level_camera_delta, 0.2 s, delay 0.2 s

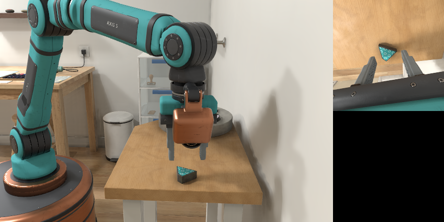R 42 271 571, 0 100 0, 100 0 3, 55. Camera 329, 0 30 96, 100 0 0

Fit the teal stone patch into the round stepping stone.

R500529500
